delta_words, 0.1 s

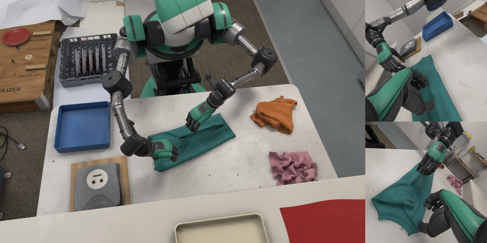R -61 1011 475, 1 100 -1, 92 0 40, 39, tips 15 20 124, 21 74 125, 4 74 125, -12 75 122, -28 77 109. L 79 1019 638, 0 100 1, 89 0 45, 40, tips 15 -19 124, 21 -74 126, 4 -74 126, -13 -75 122, -28 -77 110. Base. Camera 1093, 1 85 53, 100 -2 0

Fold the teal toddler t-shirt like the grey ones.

R right 1 down 1 near 4 cw 1 close 1t500500500i500500500m500500500r500500500l500500500 L left 37 up 1 near 7 tipaway 0 open 1t500499500i500500500m500500500r500500500l500501500 B500500500
